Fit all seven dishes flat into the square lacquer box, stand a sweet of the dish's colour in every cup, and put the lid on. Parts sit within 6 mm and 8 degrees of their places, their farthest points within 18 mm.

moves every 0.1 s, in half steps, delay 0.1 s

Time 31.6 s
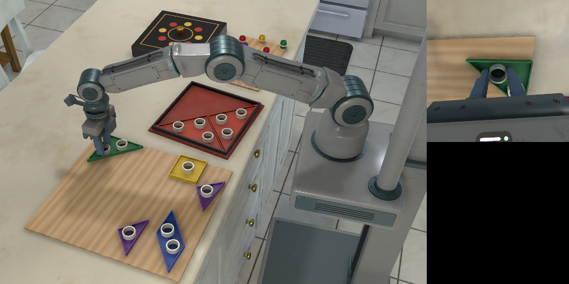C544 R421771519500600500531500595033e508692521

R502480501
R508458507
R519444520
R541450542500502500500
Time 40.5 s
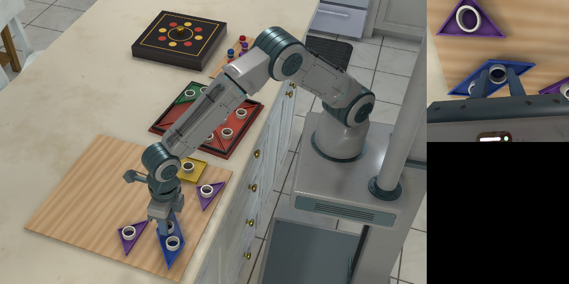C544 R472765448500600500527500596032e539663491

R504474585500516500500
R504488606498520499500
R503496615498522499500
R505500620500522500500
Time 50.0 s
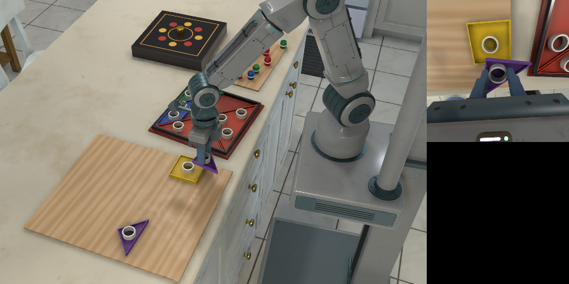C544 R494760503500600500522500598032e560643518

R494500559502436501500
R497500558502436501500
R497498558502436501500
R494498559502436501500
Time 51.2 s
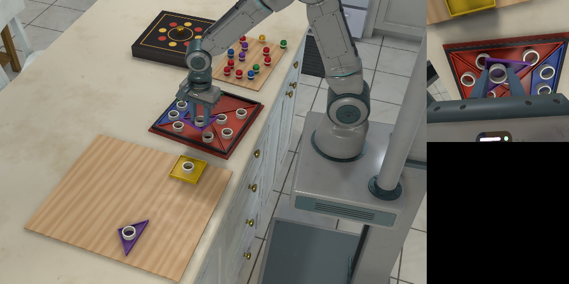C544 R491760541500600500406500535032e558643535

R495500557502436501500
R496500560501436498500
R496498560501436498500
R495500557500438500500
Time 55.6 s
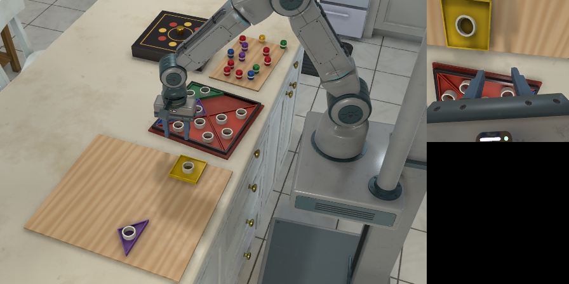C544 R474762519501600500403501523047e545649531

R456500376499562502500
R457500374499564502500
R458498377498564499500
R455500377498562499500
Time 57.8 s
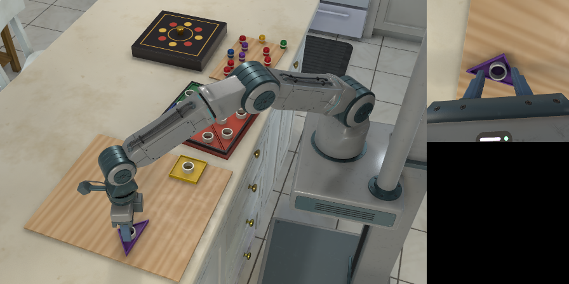C544 R448770444500600500496500600047e523685483

R500512500
hold
hold
R502500501500500500478
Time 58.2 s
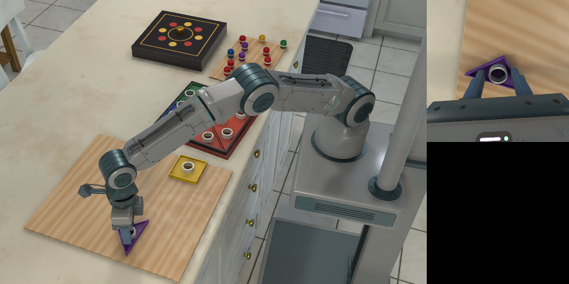C544 R448772444500600500497500600047e523686483

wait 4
R499500502500500500490
hold
hold
R500500500
R500498500
R500490500
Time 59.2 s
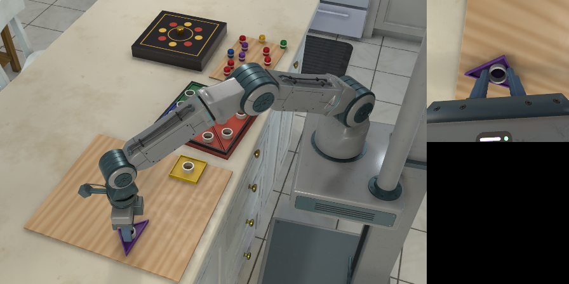C544 R448772444500600500497500600033e523686483

R502478501500498500500
R506458510500496500500
R514444524500492500500
R530452552500484500500
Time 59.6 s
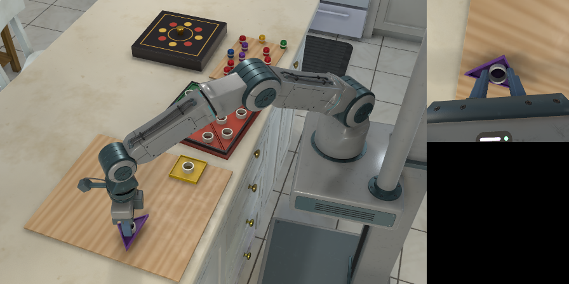C544 R449765445500600500495500600033e524683484

R545470579500474500500
R556486599500468500500
R562496612501464498500
R566500614501462498500e547430562
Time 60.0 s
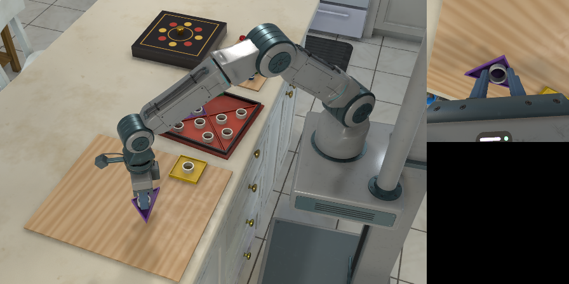C544 R460760466500600500472500596033e535663498

R567500617501462498500e550438561
R567500617500462500500
R565502616500462500500
R565500616503460499500
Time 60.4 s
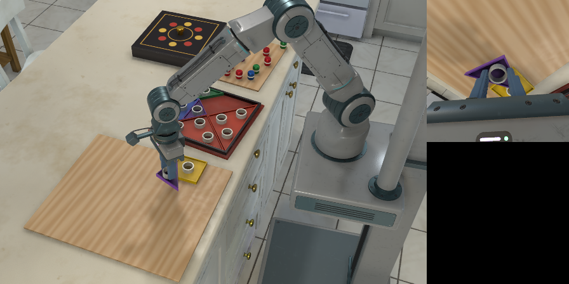C544 R473760488500600499449501586033e543653508

R566500614503460499500
R566500614501462498500
R565500616501462498500
R565500616502462501500
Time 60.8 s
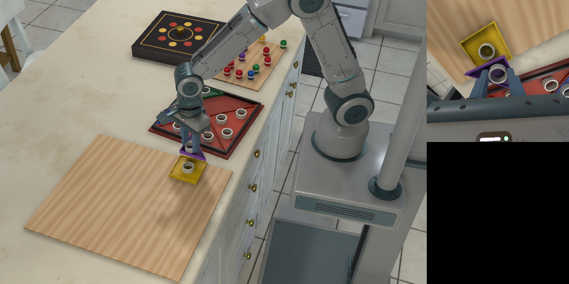C544 R487760513500600499426501567033e553645521

R563500615502462501500
R564500613501462498500
R563500615501460498500
R565500616502460501500
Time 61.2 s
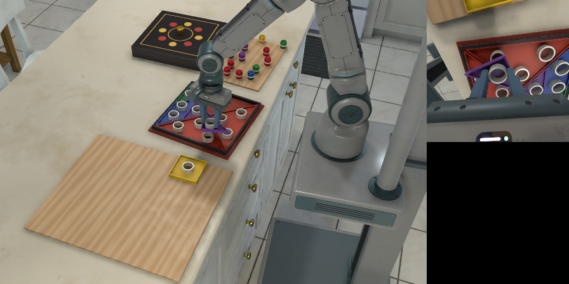C544 R502760541500600499408501540033e566640532

R565500616502462501500
R562500612503462499500
R558502603501464498500
R547512583501472498500
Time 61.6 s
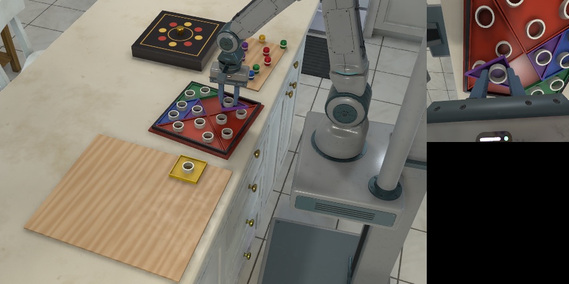C544 R516760565500600499401500514033e572639538

R533522558503480499500
R515524530
R506518510500496500500
hold
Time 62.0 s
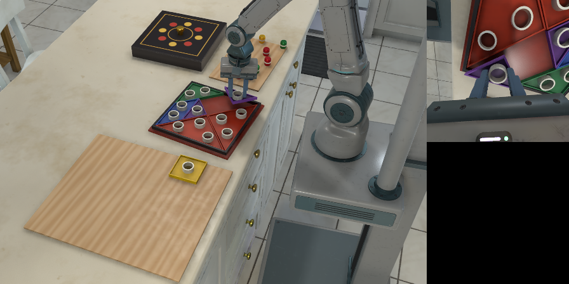C544 R520764573500600500400500504033e570640541

R500502500
hold
hold
R498506499
R499512497499502497500
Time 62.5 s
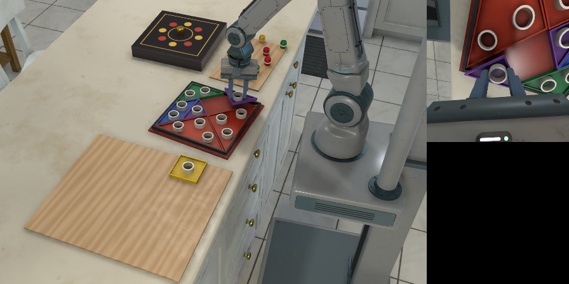C544 R520765573500600500400500504033e570640541

R501516498
R500514500
R500512500
R500514500
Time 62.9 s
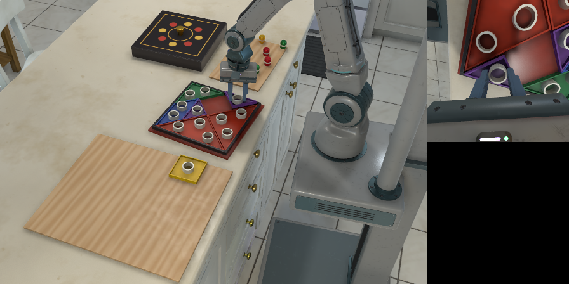C544 R520768573501600500400501505033e567641543

R502514501
R503510502
R503506502
R502504501
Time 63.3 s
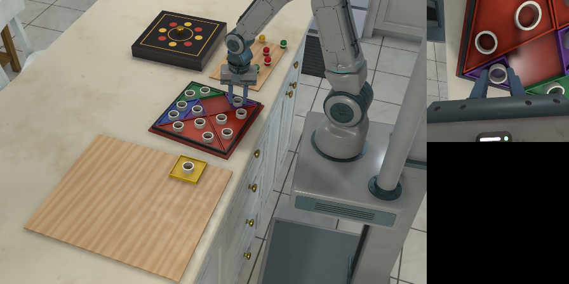C544 R521771573501600500400501505033e565642544

hold
hold
R500500500500500500510
R500500500500500500509
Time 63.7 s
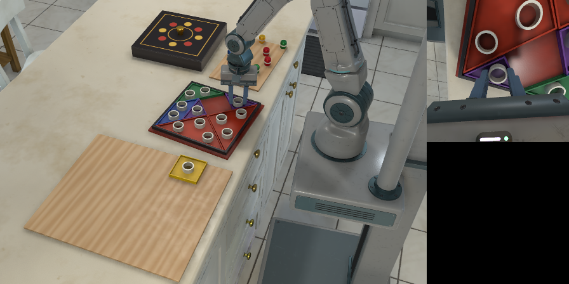C544 R521771573501600499400501505043e565642544

hold
R501490498
R499480495500500500505
R490462478500506500500
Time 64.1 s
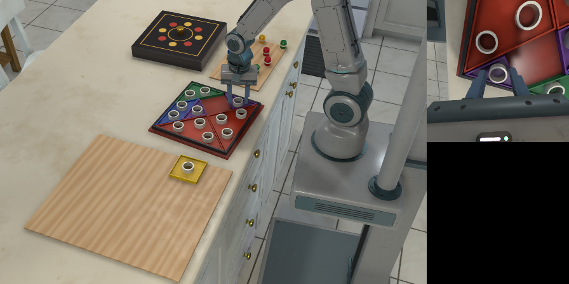C544 R521770573501600499400501505042e566641544

R477454457500514500500
R461464427500524500500
R448482401500530500500
R442494388500534500500
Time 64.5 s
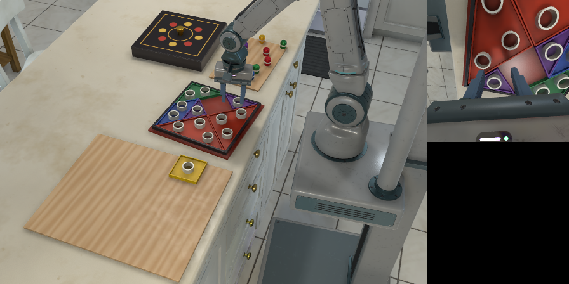C544 R513762558501600500402501521047e570639536

R440500384499536502500
R438500383497538501500
R438500383497538501500
R440500384499538502500e459514458
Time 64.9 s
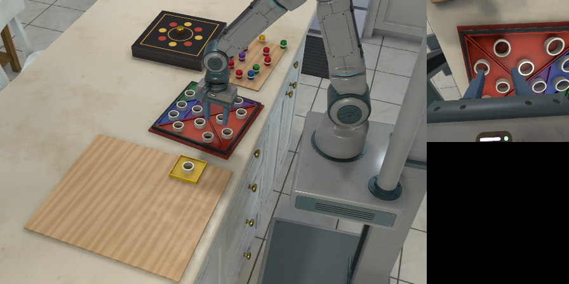C544 R500762533501600499412501547047e563641530

R440500384500538500500
R440500387500536500500
R444504396499534502500
R456514417499526502500
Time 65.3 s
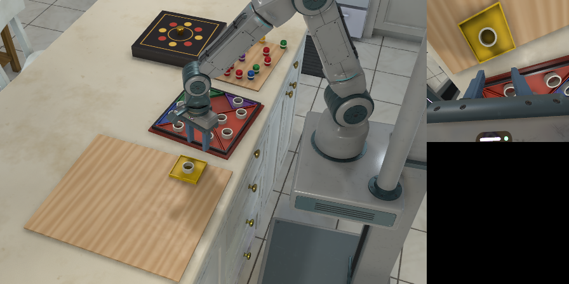C544 R487762509500600500427500568047e554645520

R471524442500518500500
R485524470500510500500
R493518492
R500508500
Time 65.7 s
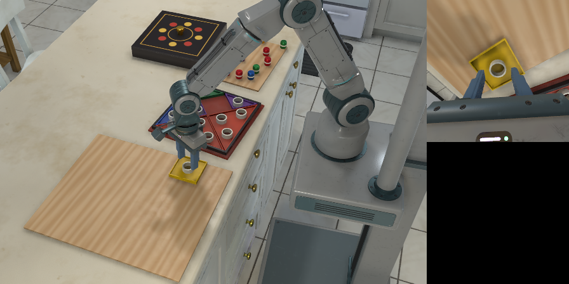C544 R483767501500600501433500575047e548649516

R500504500497500501500
R500500500
R499500502500500500500
hold
